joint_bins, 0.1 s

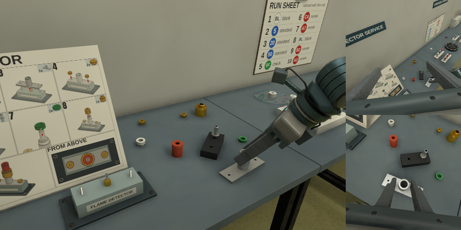R joints 71 69 -90 136 -136 63 59, 539 -290 45, 52 17 -83, 30 -95 0, 40. L joints 106 30 -45 112 -94 91 46, 555 38 590, 60 -58 -55, -67 -74 5, 128. Torso joints 708. Camera 238 143 402, 72 -52 -46, -57 -82 3

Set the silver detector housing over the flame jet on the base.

128 128 128 128 128 128 128 0 128 128 128 128 128 128 128 255 128
